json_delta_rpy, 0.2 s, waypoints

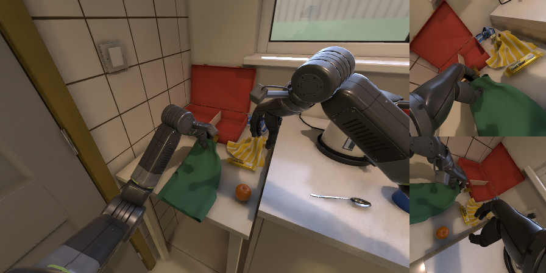R 546 31 1053, 0 0 -100, 82 57 0, 46, tips 15 17 124, 24 77 125, 6 78 125, -10 40 66, -21 39 60. L 621 232 924, 13 -2 -99, -98 15 -13, 3, tips 16 -41 122, 24 -59 125, 6 -58 125, -10 -43 56, -22 -42 51. Base. Head 21 29. Camera 134 34 1330, 76 32 -57, 36 -93 -4

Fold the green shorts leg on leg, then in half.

{"right": {"position": {"x": -0.3, "y": -0.4, "z": 0.1}, "rotation": {"roll": 0.0, "pitch": 0.0, "yaw": -0.5}, "thumb": {"thumb_x": 0.1, "thumb_y": -0.8, "thumb_z": 0.0}, "index": {"index_x": 0.0, "index_y": -0.2, "index_z": 0.0}, "middle": {"middle_x": 0.0, "middle_y": 0.8, "middle_z": 0.0}, "little": {"little_x": 0.2, "little_y": 0.0, "little_z": 0.2}}, "left": {"position": {"x": 2.0, "y": 1.8, "z": 42.4}, "rotation": {"roll": -0.2, "pitch": 0.5, "yaw": 0.0}, "grip": 0.00, "thumb": {"thumb_x": 0.9, "thumb_y": -13.0, "thumb_z": -5.1}, "index": {"index_x": -1.5, "index_y": 8.8, "index_z": -3.1}, "middle": {"middle_x": -0.5, "middle_y": 7.6, "middle_z": -3.4}, "ring": {"ring_x": -0.1, "ring_y": -0.3, "ring_z": -0.1}, "little": {"little_x": 0.8, "little_y": 1.2, "little_z": 0.8}}, "base": {"forward": -0.1, "left": 0.2, "turn_left": 0.0}}
